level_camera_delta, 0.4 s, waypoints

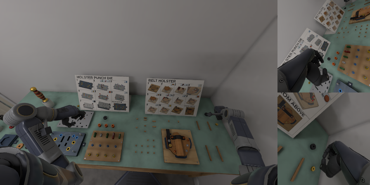R 588 701 385, 31 95 -6, 19 1 98, 0, tips 17 38 106, 19 54 108, 7 44 69, -10 41 61, -21 40 55. L -338 537 264, 0 100 0, -67 0 -74, 10, tips 17 -29 107, 18 -65 108, 6 -44 74, -10 -40 66, -22 -39 59. Base. Head 3 48. Camera 769, 0 74 67, 100 0 0

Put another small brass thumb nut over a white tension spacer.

R524500467503485520517t500487501i497515500m499499506r500500503l500500503 L501499499500500500501t500500500i500500500m500500499r500500499l500500500 B500500500 E501500
